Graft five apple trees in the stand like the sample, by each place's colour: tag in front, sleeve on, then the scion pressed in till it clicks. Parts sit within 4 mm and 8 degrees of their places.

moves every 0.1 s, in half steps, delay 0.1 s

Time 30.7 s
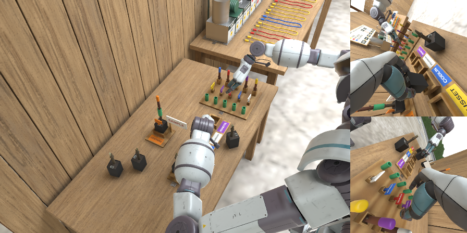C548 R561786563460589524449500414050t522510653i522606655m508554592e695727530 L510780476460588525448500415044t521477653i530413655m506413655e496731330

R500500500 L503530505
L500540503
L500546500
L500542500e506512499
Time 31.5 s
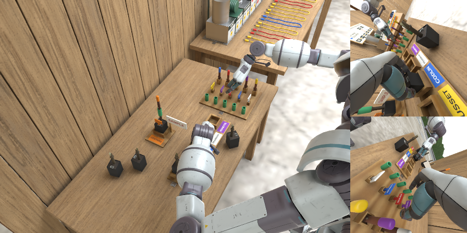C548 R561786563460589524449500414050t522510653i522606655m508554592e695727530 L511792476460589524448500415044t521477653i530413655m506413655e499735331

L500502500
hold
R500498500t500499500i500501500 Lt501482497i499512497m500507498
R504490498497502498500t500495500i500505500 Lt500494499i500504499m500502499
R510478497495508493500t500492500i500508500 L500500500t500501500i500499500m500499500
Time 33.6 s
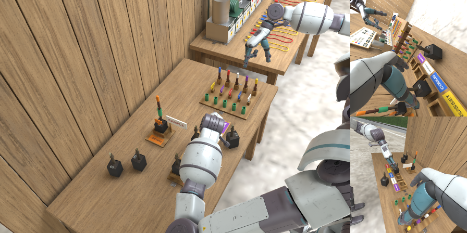C548 R589737553509594467404500473074t522494653i521622655m508554593e710691537 L520768470460588524448500415108t521507653i530378655m506378655e496729328

L407448463500492500500
R498502499 L387476462500492500500
L378494461500492500500e494456447
L377496462500492500500
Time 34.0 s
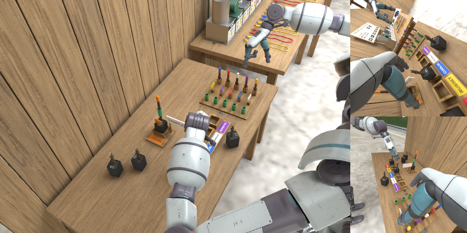C548 R589738553509594467404500473074t522494653i521622655m508554593e710692537 L500759462459589522453500412108t521507653i530378655m506378655e492719318

L380498462500492500500
L380502462500492500500
L377500462500492500500
L378502461500492500500
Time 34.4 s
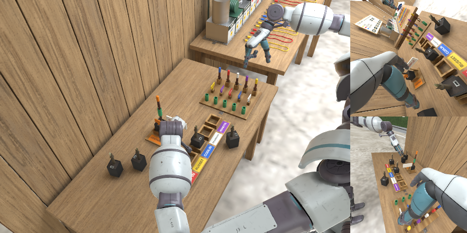C548 R589738553509594467404500473074t522494653i521622655m508554593e710692537 L474759454458589520458500409108t521507653i530378655m506378655e492712309

L380502462500492503500
L382506463500492503500
L382508463499492502500e494486498
L383510462500492500500
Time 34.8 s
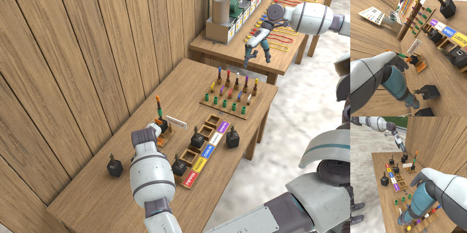C548 R589738553509594467404500472074t522494653i521622655m508554593e710692537 L444760445457589517463500407108t521507653i530378655m506378655e491708306

L386512464500492503500
L401520468500492503500
L429528477
L457532487
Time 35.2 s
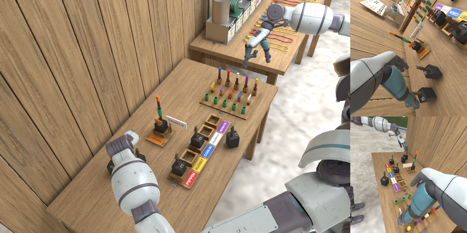C548 R589738553509594467404500472074t522494653i521622655m508554593e710692537 L425763439456588515468500405108t521507653i530378655m506378655e491709308

L481524495
L496514499
L500506500
L503506500
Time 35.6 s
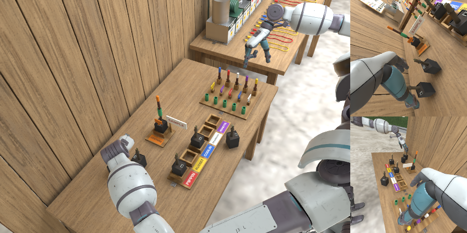C548 R589738553509594467404500472074t522494653i521622655m508554593e710692537 L421768438455588515468500405108t521507653i530378655m506378655e491711310

hold
hold
hold
L493512502500498500500t500499500i500501500m500501500
L486526505t500496500i500505500m500505500
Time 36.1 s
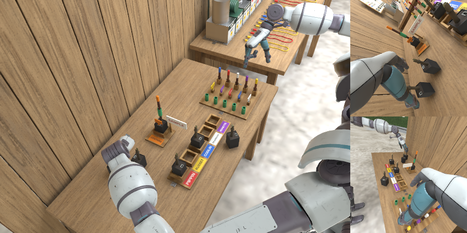C548 R589738553509594467404500472074t522494653i521622655m508554593e710692537 L421768437455588515468500405108t521507653i530378655m506378655e491711310

L477552510t500492500i500508500m500508500
L466570514498498499500t500490500i500510500m500510500e499524543
L459584516t500490500i500510500m500511500e499528553
L459578516t500490500i500511500m500511500
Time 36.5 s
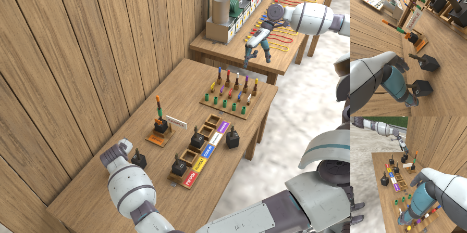C548 R589738553509594467404500472074t522494653i521622655m508554593e710692537 L416778439456589514469500405093t521499654i530386655m506386655e491715316

L469570511t500490500i500511500m500512500
L477548507t500491500i500511500m500511500
L483532505t500491500i500511500m500511500
L489524504t500491500i500511500m500511500
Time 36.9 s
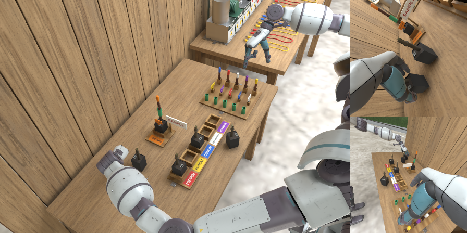C548 R589738553509594467404500472074t522494653i521622655m508554593e710692537 L409792442456589514469500405067t521487654i530399655m506400655e492721326

L493512502t500491500i500511500m500507500
Lt500491500i500506500m500506500
Lt500500499i500501500m500501500
Lt501494499i500505499m500503499
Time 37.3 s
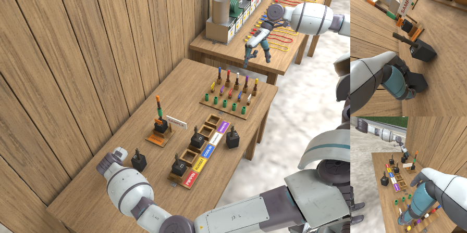C548 R589738553509594467404500472074t522494653i521622655m508554593e710692537 L407796443456588514469500405047t521479654i530411655m506410655e492723329

L500498500t501485497i500511497m500505498
L500488500t502478496i500515496m500507498
L500470500
L503442502t501476495i499517496m500509498
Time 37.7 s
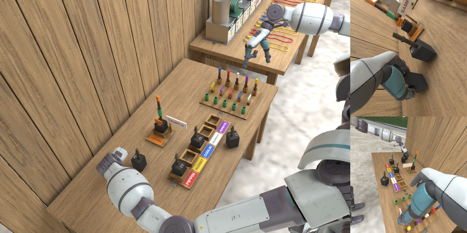C548 R589738553509594467404500472074t522494653i521622655m508554593e710692537 L407794442455588514469499405044t522477653i530413654m506412654e492722328

L509418505500498500500e486460476
L518396509500486500500e484448465
L523382513500476500500e484444465
L528376517501472498500e487446472
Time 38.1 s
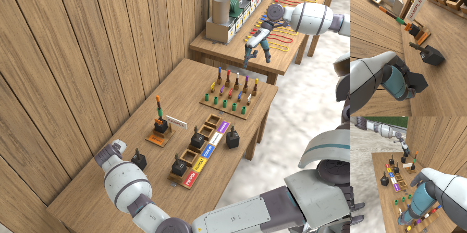C548 R589738553509594467404500472074t522494653i521622655m508554593e710692537 L410776444454588511476499403044t521477653i530413654m505412654e488712321

L530376516501472498500e488450480
L541382522501472498500e487456490
L552390528500472500500
L572408538500470500500
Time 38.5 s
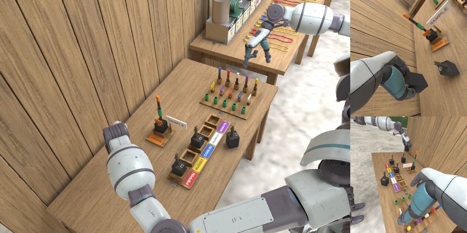C548 R589738553509594467404500472074t522494653i521622655m508554593e710692537 L416753447453588503494500400044t521477653i530413654m505412654e487704318

L590428548500470500500
L605458554500470500500
L610478558500472500500
L614494562498474499500e495514565
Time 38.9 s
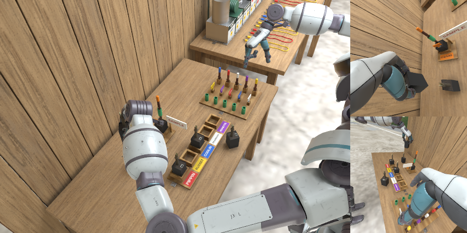C548 R589738553510594467404500472074t522494653i521622655m508554593e710692537 L434737455453588492516500401044t521477653i530413654m505412654e485702323

L616498560498474499500e498516574
L614498559500474500500e499518583
L615504557500474500500e501522592
L616502560498476499500e507520602
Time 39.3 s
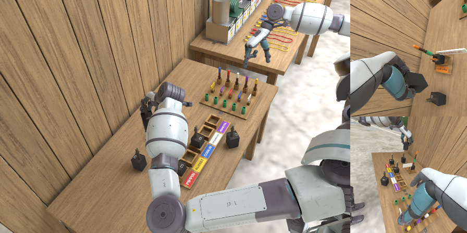C548 R589738553510594467404500472074t522494653i521622655m508554593e710692537 L458736467456588484535500406044t521477653i530413654m505412654e484705338

L616498560498476499500e512518611
L616500560498474499500e518516616
L615506557498474499500e525520621
L612510558499474502500e533520623
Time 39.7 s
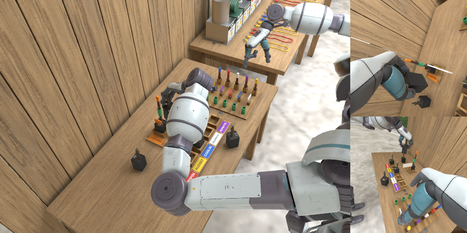C548 R589738553510594467404500472074t522494653i521622655m508554593e710692537 L486737480461589475554500416044t521477653i530413654m505412654e488711367

L611528556497472500500e545528621
L600550553497470500500e553538610
L588574546498470499500e551528594
L568598536500472500500e533500572
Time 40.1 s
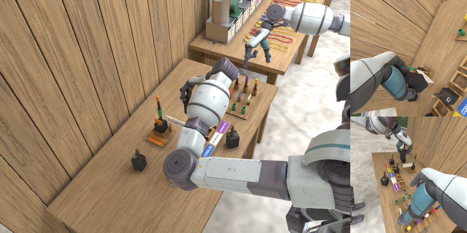C548 R589738553510594467404500472074t522494653i521622655m508554593e710692537 L506742490466588468569500427044t521477653i530413654m505412654e496716385

L547608527499474502500e528504555
L534612519500474500500e539536541
L530606513501478498500e545554530
L520580510500488500500e533542516
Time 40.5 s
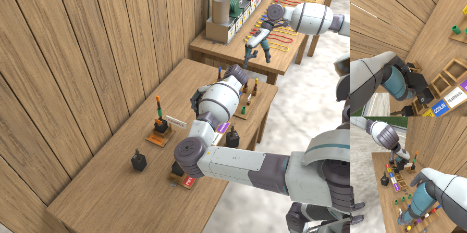C548 R589738553510594467404500472074t522494653i521622655m508554593e710692537 L519768496474588460584500445044t521477653i530413654m505412654e507723400

L513558505500496500500e521528506
L504534501
L500518500
L500508500
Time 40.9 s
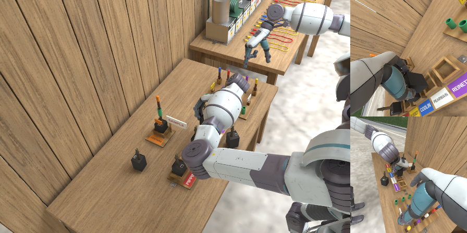C548 R589738553509594467404500472074t522494653i521622655m508554593e710692537 L521778497476588459586500448044t521477653i530413654m505412654e510727400

hold
hold
L500500500
hold
hold
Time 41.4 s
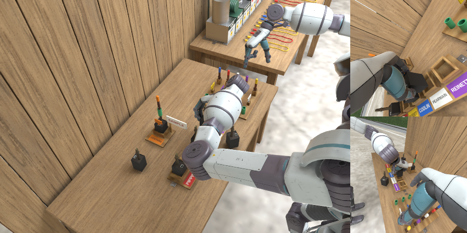C548 R589738553509594467404500472074t522494653i521622655m508554593e710692537 L521779497476588460585500448044t521477653i530413654m505412654e510727400

L502504501501504498500
L503510502501506496500
L502518501501506496500
L500524500500504497500
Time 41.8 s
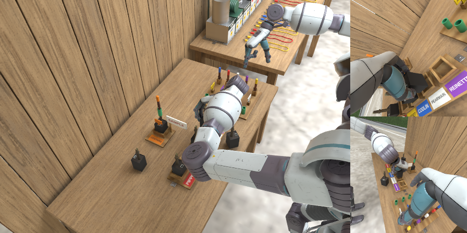C548 R589738553509594467404500472074t522494653i521622655m508554593e710692537 L522781497476589461584499446044t521477653i530413654m505412654e510728399

L500534500
L500538500
L500536500
L503534500e504508498
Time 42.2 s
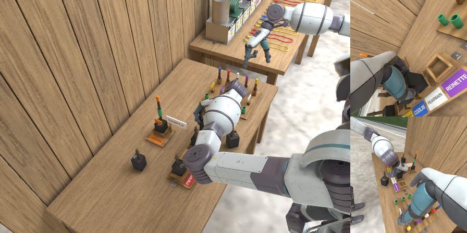C548 R589738553509594467404500472074t522494653i521622655m508554593e710692537 L521788497476589461583498445044t522477653i529413654m505412654e511731398

L503524500
L502514501t499477495
hold
hold
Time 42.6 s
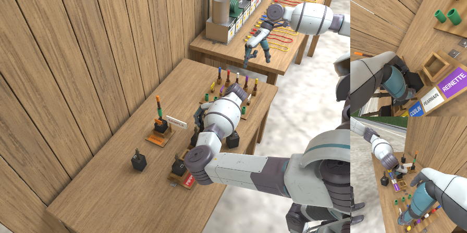C548 R589738553509594467404500472074t522494653i521622655m508554593e710692537 L521793497476589461584498445044t522477653i529413655m505412654e512732398

hold
Lt500482497i500513497m501506498
Lt500494499i500504499m500502499
Lt500501500i500499500m500499500
hold
L502498501t500501500m500499500
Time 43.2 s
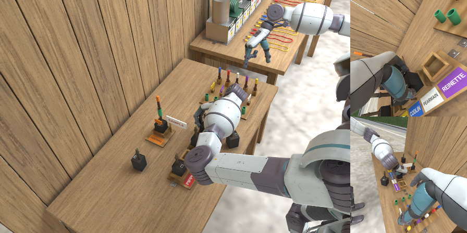C548 R589738553509594467404500472074t522494653i521622655m508554593e710692537 L522793497476589461583498445047t522479653i529410655m505411654e512732398

Li500499500m500499500
Lt500503500i500498500m500497500
Lt500506500i500491500m500492500
L500498500t500509500i500488500m500489500
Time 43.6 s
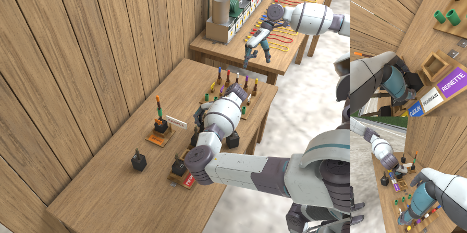C548 R589738553509594467404500472074t522494653i521622655m508554593e710692537 L522793497476589461583498445051t522480653i529409655m505409654e512732398

L500496500t500510500i500487500m501488500
L503486505t500510500i501489500m501488500
L509472512t500511500i501490500m500489500
L516444525t500511500i500490500m500489500
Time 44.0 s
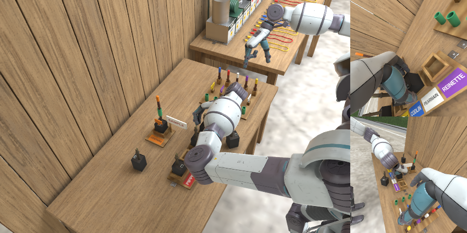C548 R589738553509594467404500472074t522494653i521622655m508554593e710692537 L523789499476589461583498445080t522493653i530392655m506392655e512731399

L520418536t500512500i500489500m500489500e504464541
L518398539t500511500i500489500m500488500e500450546
L503394528501500498500t500507500m500492500e491450531
L460414489511498493500t500502500e462470470
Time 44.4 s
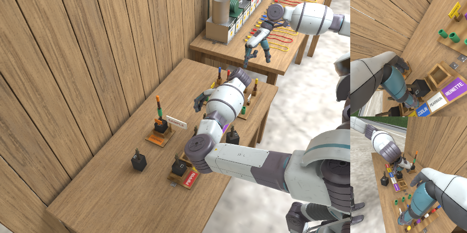C548 R589738553509594467404500472074t522494653i521622655m508554593e710692537 L526772505476589461583498445105t522506653i530380655m506380655e512725406

L412444447520496488500e436492404
L386468418525494484500e428504365
L384476414525494484500e437506357
L387482417524496486500e449504358
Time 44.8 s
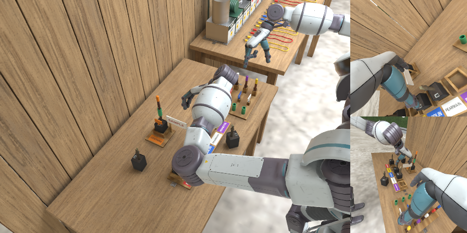C548 R588738553509594467404500473074t522494653i521622655m508554593e710692537 L508761495486596474585498447108t522507653i530378655m506378655e501721391

L389486421523496487500e460504360
L389492421523496487500e472502361
L389498418523496487500e482500364
L389500415523496487500e490498367
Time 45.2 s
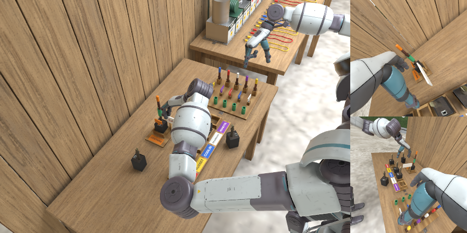C548 R589738553509594467404500473074t522494653i521622655m508554593e711691537 L482759477497600493586499449108t522507653i530378655m506378655e491722353

L387502417523494487500e497496374
L389502418523494490500e503494380
L389500418523496490500e508490387
L389504418524496489500e513492396
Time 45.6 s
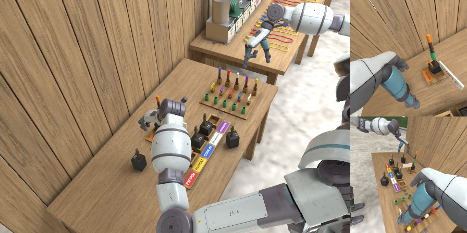C548 R589738553509594467404500473074t522494653i521622655m508554593e710691537 L461759462505600507587499451108t522507653i530378655m506378655e490721334

L388504420527494488500e516490406
L395512420527494488500e518492415
L403516426527496488500
L428522446518496494500
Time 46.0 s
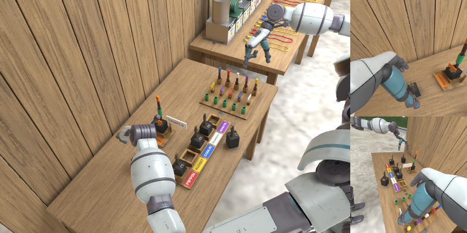C548 R589738553509594467404500473074t522494653i521622655m508554593e710692537 L436760444514595528589500454108t522507653i530378655m506378655e494719310

L456530468507498498500
L481526488
L496518499
L500510503
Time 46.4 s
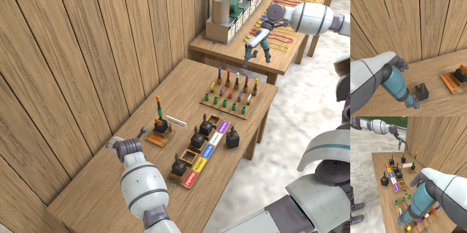C548 R589738553509594467404500472074t522494653i521622655m508554593e710692537 L430765440515594531589500455108t522507653i530378655m506378655e496720307

hold
L500502500
hold
hold
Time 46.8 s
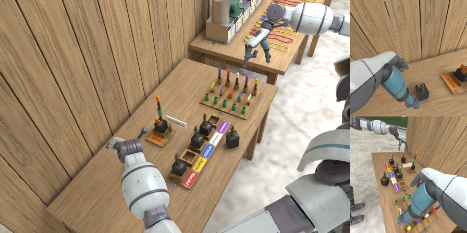C548 R589738553509594467404500472074t522494653i521622655m508554593e710692537 L430766440515594531589500455108t522507653i530378655m506378655e496720307

hold
L503512505t500498500i500501500m500501500
L505528509t500495500i500504500m500505500
L511554519498500499500t500492500i500508500m500508500
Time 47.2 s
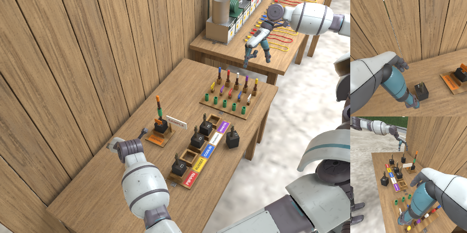C548 R589738553509594467404500472074t522494653i521622655m508554593e710692537 L430768441515594531589500455106t522505653i530379655m506378655e496720308

L513574525t499490500i500510500m500511500
L515588530t499489500i500510500m500511500e509536527
L513586528t500489500i500510500m500511500e509534527
L511570521t500489500i500510500m500511500e510530523
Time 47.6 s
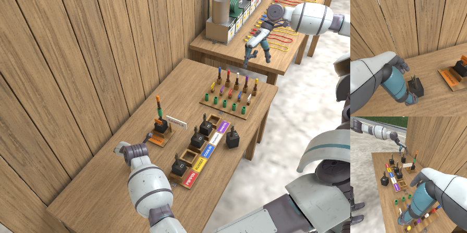C548 R589738553510594467404500472074t522494653i521622655m508554593e710692537 L433783446516594530589499455082t521494653i530390655m506391655e497727313

L509552517t500490500i500510500m500511500e511524519
L506534512t500491500i500511500m500512500
L507528508t500491500i500511500m500512500
L503518502t500491500i500511500m500510500
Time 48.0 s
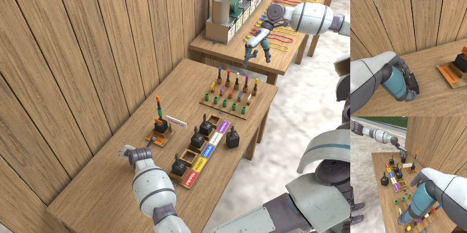C548 R589738553509594467404500472074t522494653i521622655m508554593e710692537 L435794450516594530589500455057t521482653i530403655m506405655e499732317

Lt500491500i500506500m500505500
Lt500502500i500502500m500501500
Lt501494499i500505499m500503499
L500496500t501485497i500511497m500506498
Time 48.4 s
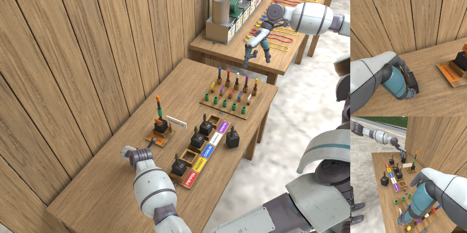C548 R589738553509594467404500472074t522494653i521622655m508554593e710692537 L435795450516594530589500455047t521478654i530410655m506410655e500733318

L500486500t502476495i500515496m500508497
L502472501
L510452500500502500500t502476495i500516497m500510498
L520440500500510500500
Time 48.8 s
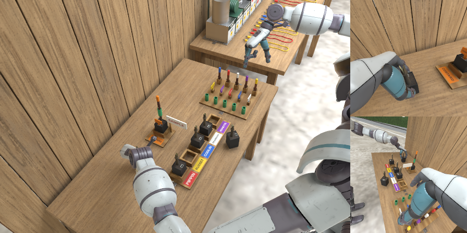C548 R589738553509594467404500472074t522494653i521622655m508554593e710692537 L436791450516594530589500455044t521476653i530412654m506412654e499732317

L523446503500532500500
L522462504498556499500
L521468506500568497500
L524466509501572498500
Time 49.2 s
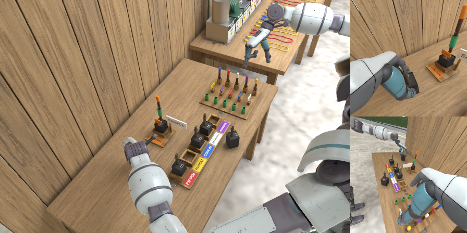C548 R589738553509594467404500472074t522494653i521622655m508554593e710692537 L441781450523594524573499432044t522477653i530412655m505412655e496726315

L531464509501572498500
L537462508501572498500
L538464510501574498500
L538470510501574498500e481486569
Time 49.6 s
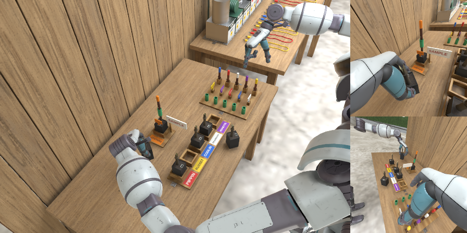C548 R589738553509594467404500472074t522494653i521622655m508554593e710692537 L449773451532594507522500402044t522477653i530412655m505412655e492722325

L541474512500574497500e481484576
L544474512500572497500e484484582
L551480512498572499500e489486583
L554482512498574499500e492484585
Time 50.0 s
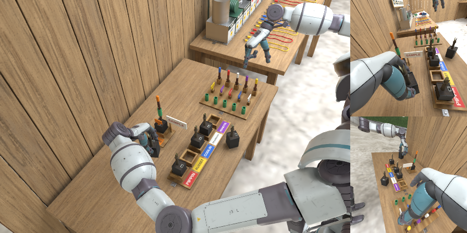C548 R588738553510594467404500472074t522494653i521622655m508554593e710692537 L457769452533594492476500403044t522477653i530412655m505412655e490720336

L560492511498574499500e495486585
L560496511498574499500
L558496510497572500500
L558500510496572499500
